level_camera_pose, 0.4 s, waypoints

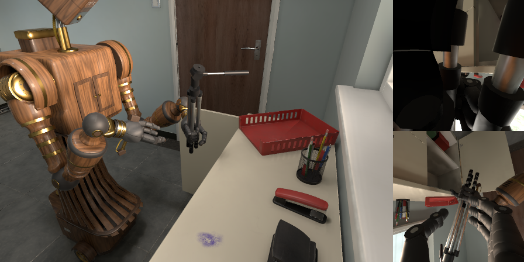R -153 440 775, 69 48 54, -61 -2 79, 39, tips 0 -29 145, 23 27 146, 0 27 147, -23 27 147. L -1 529 862, 28 41 -87, 96 -6 28, 0, tips 0 11 142, 23 16 78, 0 15 78, -23 14 79. Camera 911, -1 48 88, 100 1 0
R462610444569548554439498579039t500500500i500500500m500500500r500500500 L500632466528541413596494528000t500500500i500500500m500500500r500500500

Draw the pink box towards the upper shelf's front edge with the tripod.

R470626434574548546447500585038 L496636462510530405599507513000t500473490i500473442m500473440r500473439
